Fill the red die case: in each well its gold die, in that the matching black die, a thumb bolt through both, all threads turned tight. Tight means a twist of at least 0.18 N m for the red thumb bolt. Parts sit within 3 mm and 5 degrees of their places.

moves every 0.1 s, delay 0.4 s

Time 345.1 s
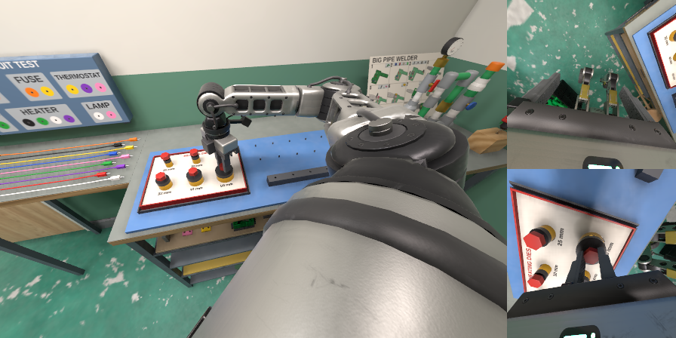C546 R480599348500600500558500419024e552546349 L418544254500600500560500580110e397506187 E447546

R500500501500553500500
R500500501500554500500
R500500501500554500500
R500500501500553500500
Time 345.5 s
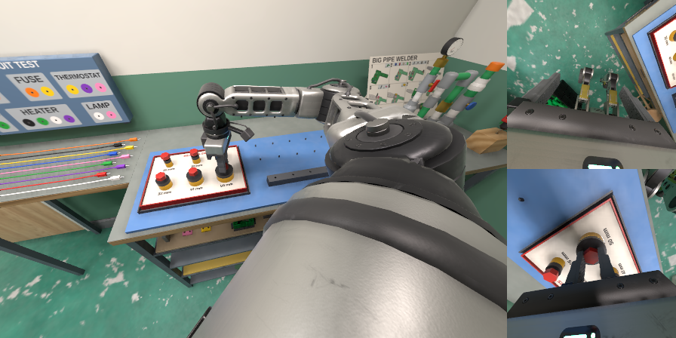C546 R480599348500600500482500402024e552547349 L418544254500600500560500580110e397506187 E447546

R500500501500553500500
R500500501500554500500
R500500501500554500500
R500500501500553500500
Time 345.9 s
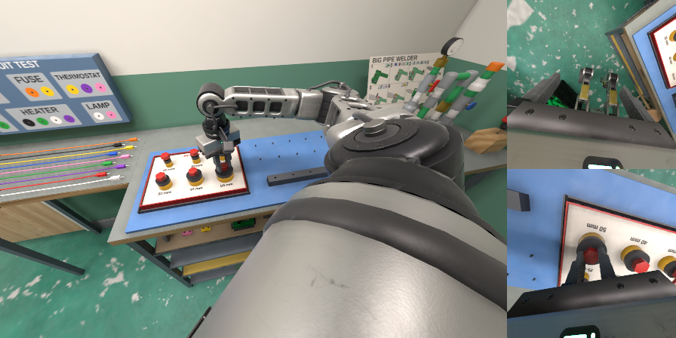C546 R480599348500600500416500445024e552548349 L418544254500600500560500580110e397506187 E447546

R500500501500553500500e501499500
R500500501500554500500
R500500501500550500500
R500500501500531500500
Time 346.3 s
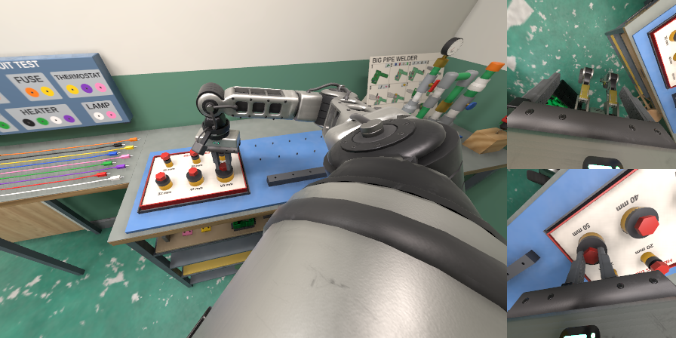C546 R479599348500600500403500522024e551550349 L418544254500600500560500580110e397506187 E447546

R500500501500511500500
hold
hold
R501500501500500500511
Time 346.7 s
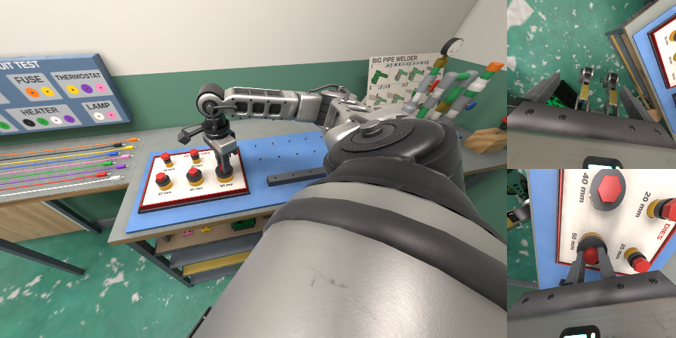C546 R475598346500600500444500583024e547549347 L413543253500600500561500579110e391505186 E447546

hold
hold
hold
R500500500500487500500
R500500500500466500500
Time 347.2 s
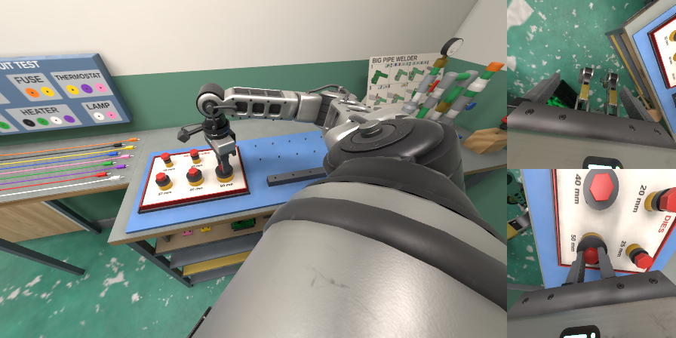C546 R475598347500600500448500585035e547549346 L413543253500600500561500579110e391505186 E447546

R500500500500452500500
R500500500500448500500
R499500500500447500500
R499500500500446500500
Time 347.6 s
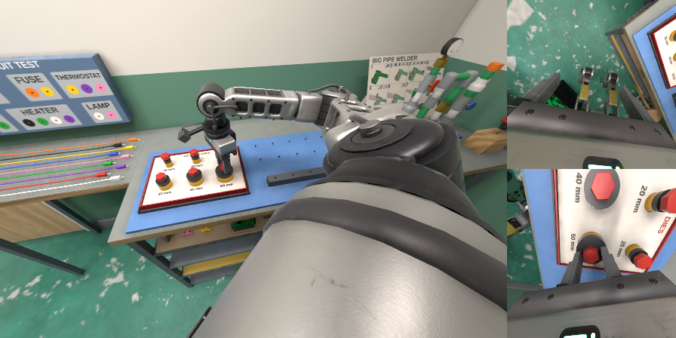C546 R475598347500600500441500581035e547549346 L413543253500600500561500579110e391505186 E447546

R500500500500446500500
R501500500500447500500
R500500500500447500500
R500500500500447500500
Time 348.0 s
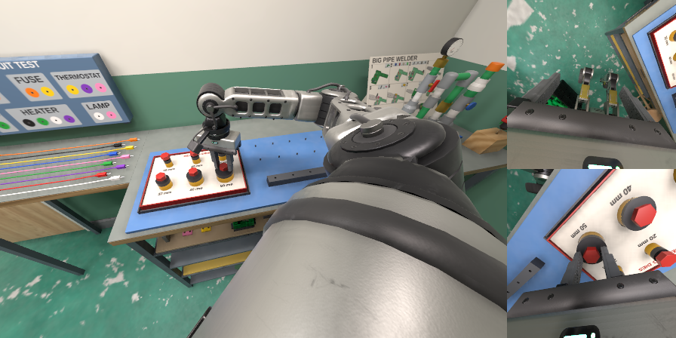C546 R475598347500600500402500518035e547549347 L413543253500600500561500579110e391505186 E447546

R500500500500447500500
R500500500500447500500
R500500500499447500500
R500500500499447500500e501495501
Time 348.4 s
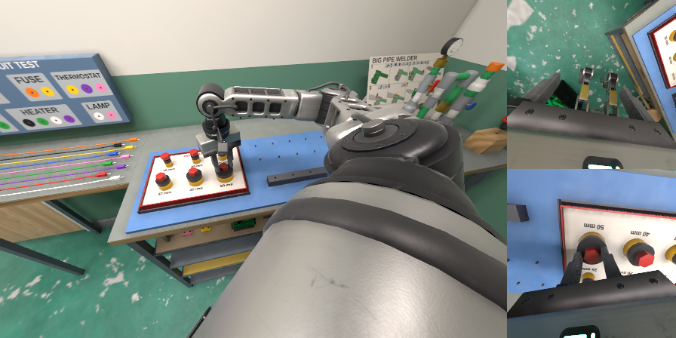C546 R475598347500600500425500434035e547548347 L413543253500600500561500579110e391505186 E447546

R500500500500447500500
R500499500500447500500
R500500500500446500500
R500500500500446500500
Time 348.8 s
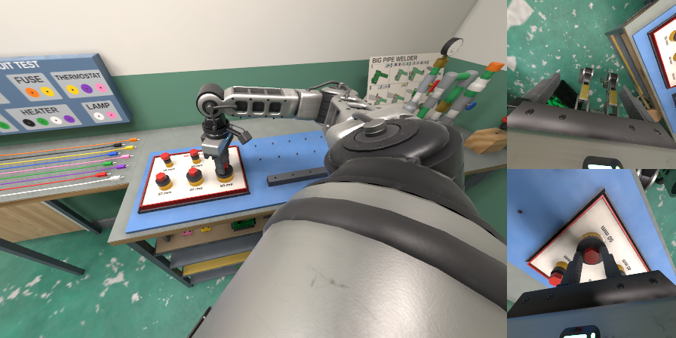C546 R475598347500600500486500401035e547547347 L413543253500600500561500579110e391505186 E447546

R500500500500447500500
R500500500500447500500
R500500500500447500500
R500500500500447500500
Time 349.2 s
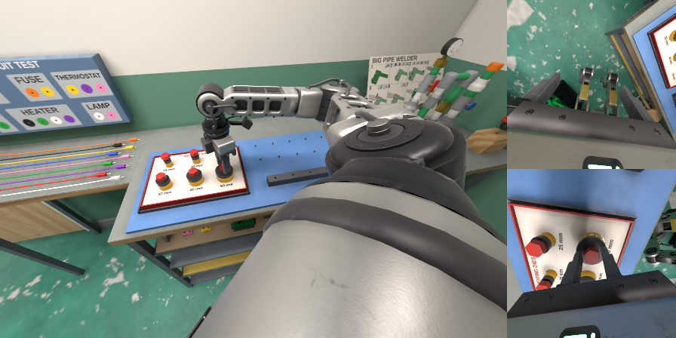C546 R475598347500600500570500428035e547546347 L413543253500600500561500579110e391505186 E447546

R500500500500447500500
R500500500500447500500
R500500500499447500500
R500500500500447500500
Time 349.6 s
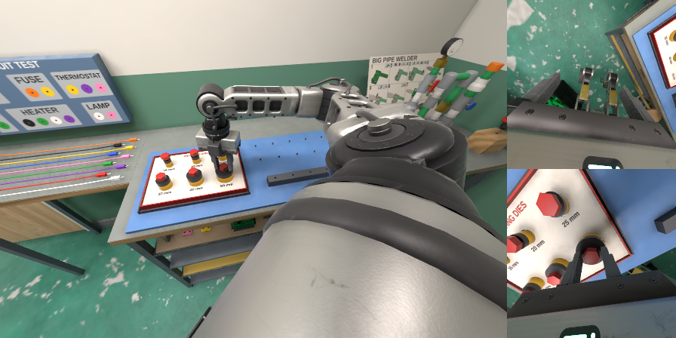C546 R475598347500600501600500500035e547545347 L413543253500600500561500579110e391505186 E447546

R500500500500459500500
R500500500500480500500
hold
hold
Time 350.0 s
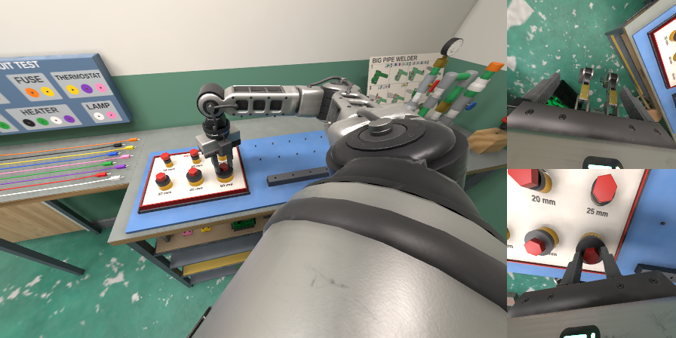C546 R475598347500600500576500565035e547545347 L413543253500600500561500579110e391505186 E447546

R500500500500500500465
hold
hold
hold
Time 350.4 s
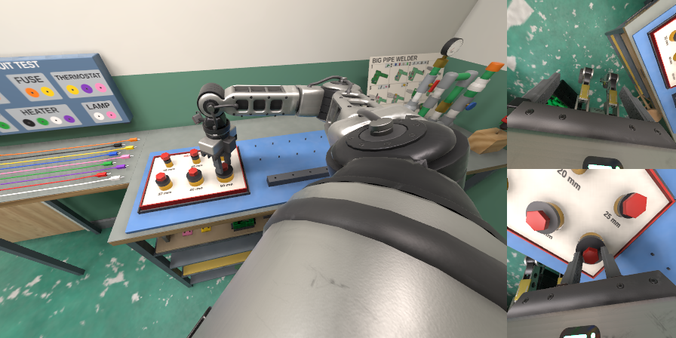C546 R475598347500600500547500588035e547545347 L413543253500600500561500579110e391505186 E447546

R500500501500504499500
R500500501500522499500
R500500501500542500500e500499500
R500500501500552500500
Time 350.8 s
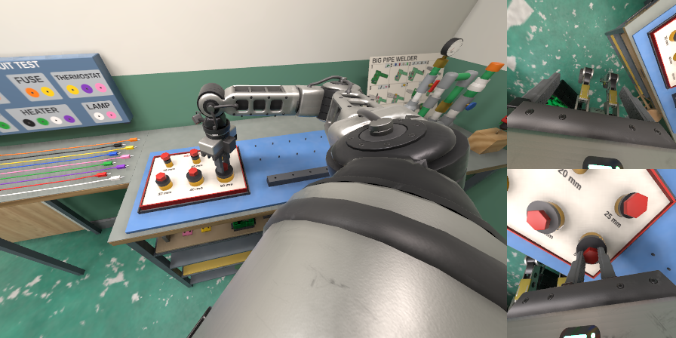C546 R475598347499600500547500588024e547545347 L413543253500600500561500579110e391505186 E447546

R500500501500554500500
R500500501500554500500
R500500501500554500500
R500500501500554499500
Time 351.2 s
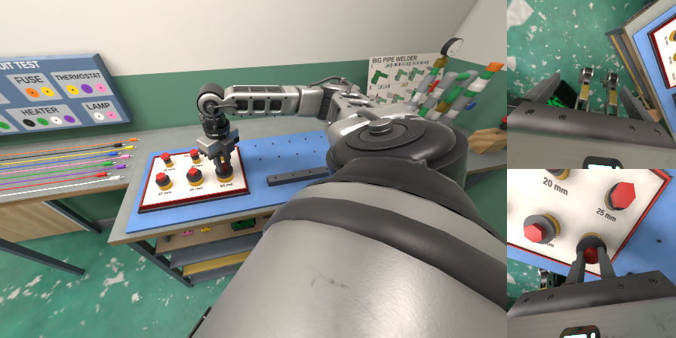C546 R475598347500600500579500562024e547545347 L413543253500600500561500579110e391505186 E447546

R500500501500554499500
R500500501500554500500e500500500
R500500501500554500500
R500500501500555500500
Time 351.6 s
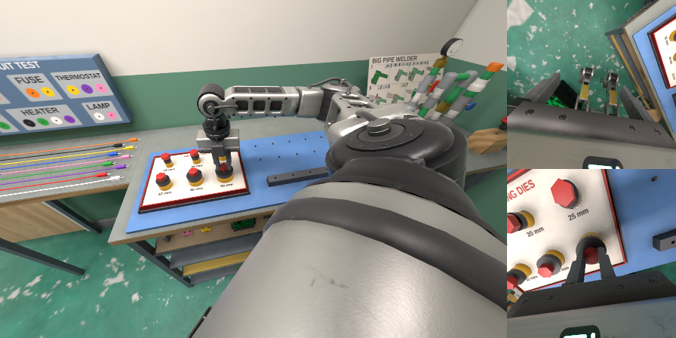C546 R475598347500600500599500486024e547546347 L413543253500600500561500579110e391505186 E447546

R500500501500555500500
R500500501500554500500
R500500501500554500500
R500500501500554500500e499498501
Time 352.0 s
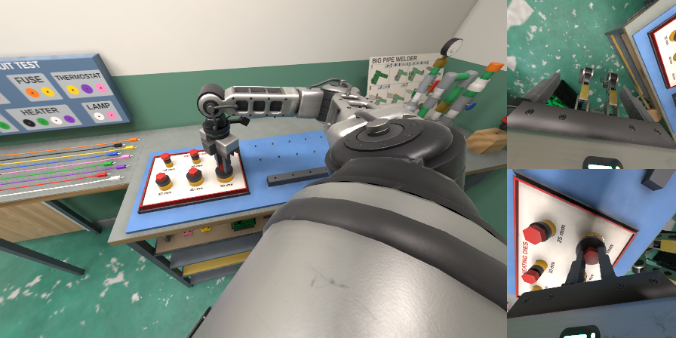C546 R475598347500600500558500419024e547546347 L413543253500600500561500579110e391505186 E447546

R500500501500554500500
R500500501500554500500
R500500501500554500500
R500500501500554500500
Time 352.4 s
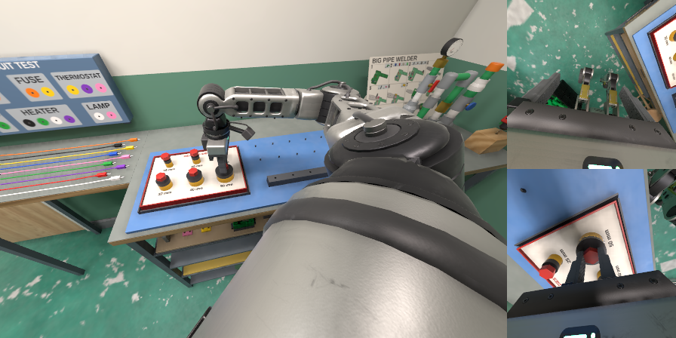C546 R475598346500600500491500400024e547547347 L413543253500600500561500579110e391505186 E447546

R500500501500554500500
R500500501500554500500
R500500501500554500500
R500500501500554500500
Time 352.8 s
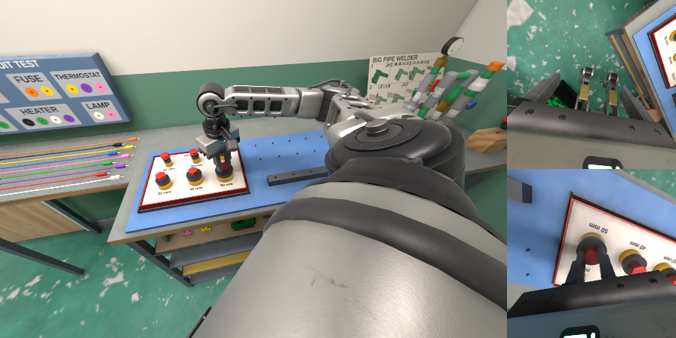C546 R480599348500600500423500437024e552548349 L418544254500600500560500580110e397506187 E447546

R500500501500554500500
R500500501500554500500
R500500501500551500500
R500500501500532500500
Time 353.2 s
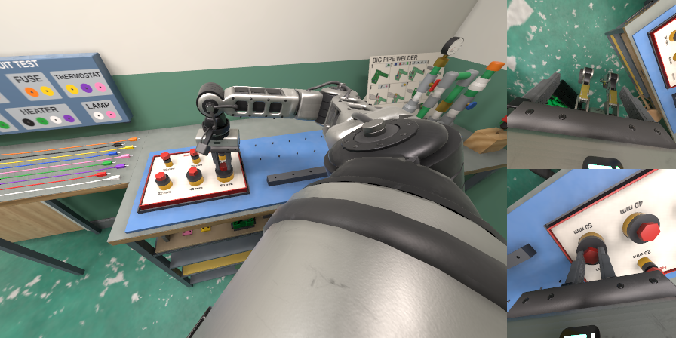C546 R479599348500600500402500522024e551549349 L418544254500600500560500580110e397506187 E447546

R500500501500512500500
hold
hold
R500500501500500500511
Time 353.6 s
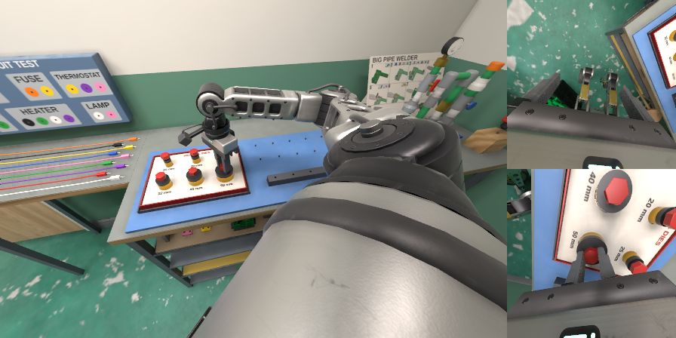C546 R479599348500600500438500578024e551550348 L418544254500600500560500580110e397506187 E447546

hold
hold
hold
R500500500500497500500
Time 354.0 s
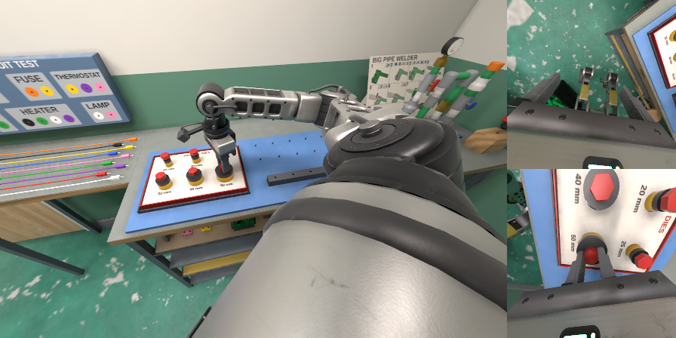C546 R479599348500600500446500584024e551550348 L418544254500600500560500580110e397506187 E447546

R500500500500478500500
R500500500500458500500
R500500500500449500500
R500500500500447500500
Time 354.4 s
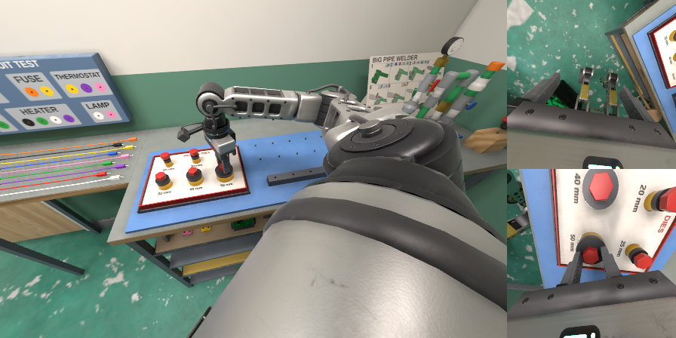C546 R479599348500600500446500584035e551550348 L418544254500600500560500580110e397506187 E447546

R500500500500446500500e501494501
R500500500500446500500
R500500500500447500500
R500500500500447500500
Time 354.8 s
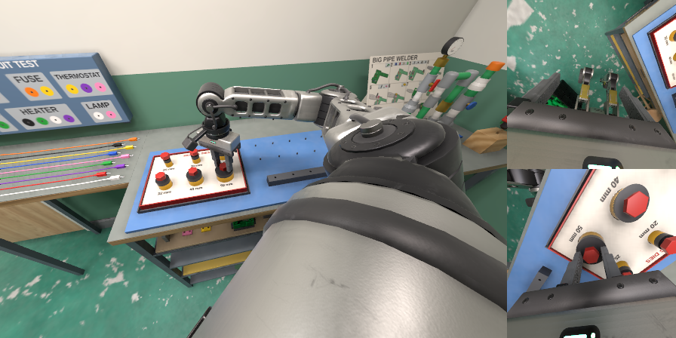C546 R479599348500600500404500528035e551550348 L418544254500600500560500580110e397506187 E447546

R500500500500447500500
R500500500500447500500
R500500500500447500500
R500500500500447500500
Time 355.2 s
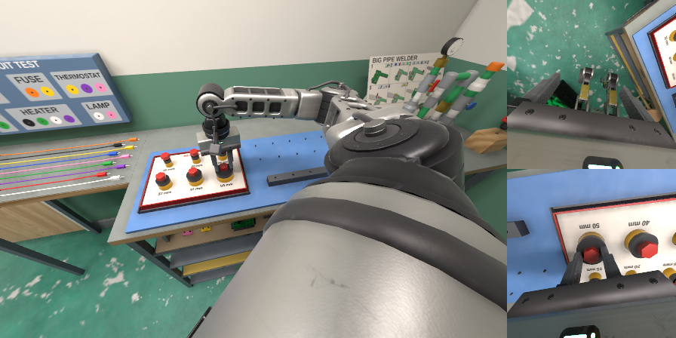C546 R479599348500600500414500450035e551548349 L418544254500600500560500580110e397506187 E447546

R500500500500447500500
R500500500500447500500
R500500500500446500500
R501500500500446500500
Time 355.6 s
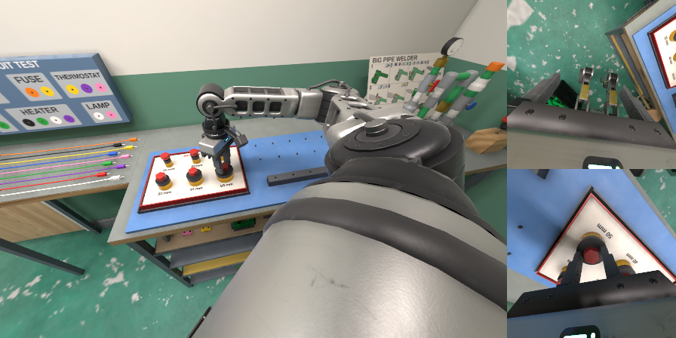C546 R479599348500600500467500406035e551548349 L418544254500600500560500580110e397506187 E447546

R501500500500447500500
R500500500500447499500
R499500500500447499500
R500500500500447500500
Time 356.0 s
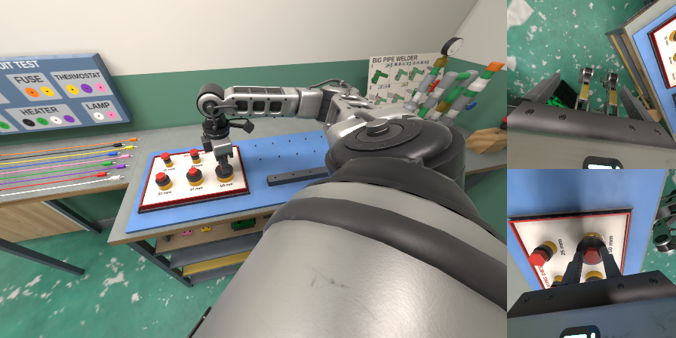C546 R480599348500600500554500416035e552547349 L418544254500600500560500580110e397506187 E447546

R500500500499447500500
R500500500500447500500e500495501
R500500500500447500500
R500500500500447500500
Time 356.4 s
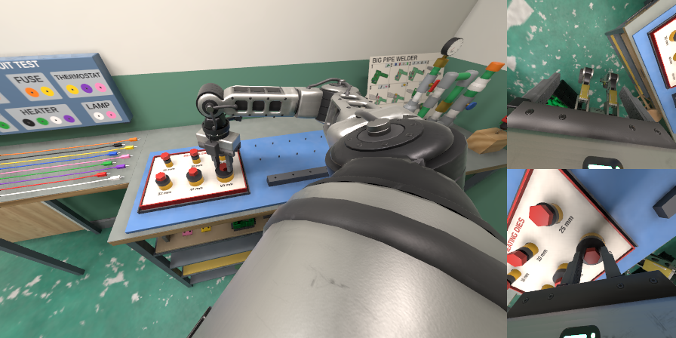C546 R479599348500600500598500480035e552547349 L418544254500600500560500580110e397506187 E447546

R500500500500446500500
R500500500500450500500
R500500500500469500500
R500500500
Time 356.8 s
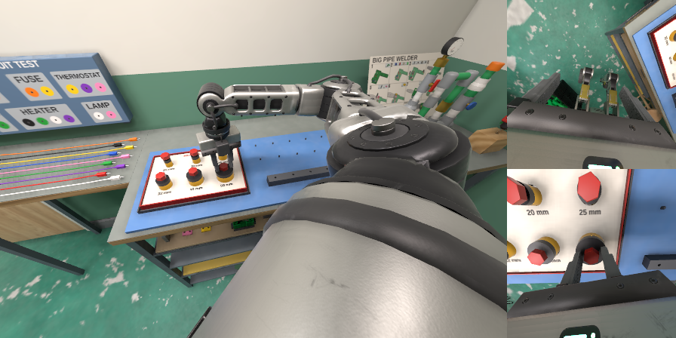C546 R480599348500600500582500557035e552545349 L418544254500600500560500580110e397506187 E447546

hold
R500500500500500500500
hold
R500500500500500500465
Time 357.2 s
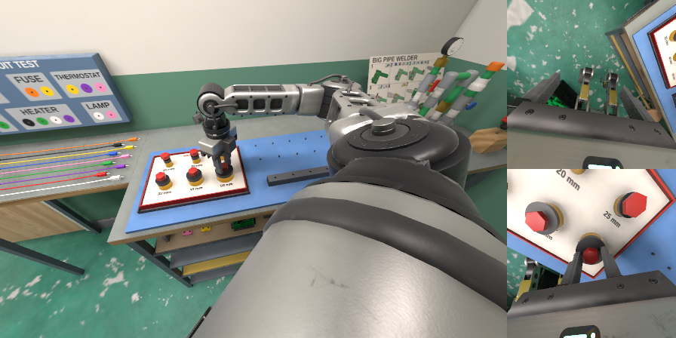C546 R479599348500600500546500589035e552545349 L418544254500600500560500580110e397506187 E447546

hold
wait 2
R500500501500504499500
R500500501500522499500
R500500501500540500500
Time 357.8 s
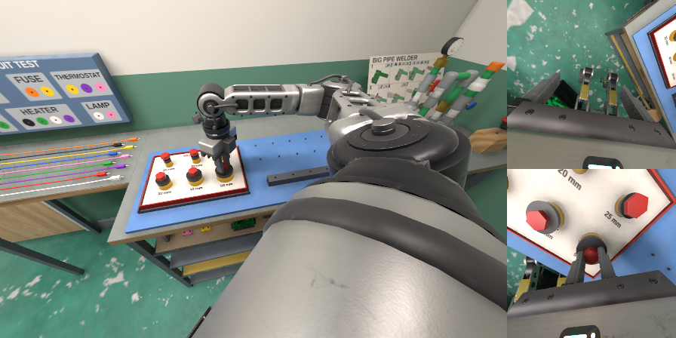C546 R479599348499600500546500589024e552545349 L418544254500600500560500580110e397506187 E447546

R500500501500549500500
R500500501500551500500
R500500501500552500500
R500500500500552500500
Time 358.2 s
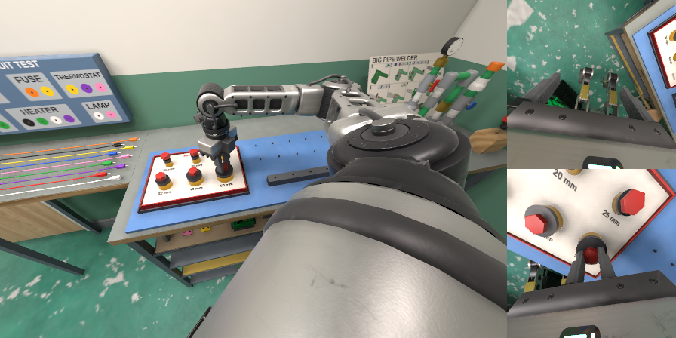C546 R479599348500600500558500581024e552545349 L418544254500600500560500580110e397506187 E447546

R500500500500551500500
R500500500500551500500
R500500501500551500500e499499500
R500500501500551500500
